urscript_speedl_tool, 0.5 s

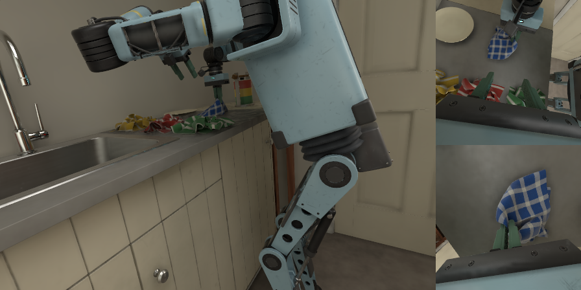R -5 85 1099, 0 100 -1, -82 1 57, 4. L -116 -41 942, 32 82 48, 83 0 -56, 60. Base. Camera 1064, -3 26 96, 99 12 0

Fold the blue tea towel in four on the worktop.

speedl(in_tool([0.001, -0.069, 0.048, 0.00, 0.00, 0.00]), a=5) # right
rq_move(240) # right
speedl(in_tool([0.000, 0.000, 0.000, 0.00, 0.00, 0.00]), a=5) # left
rq_move(115) # left
set_base([0.000, 0.000, 0.000])
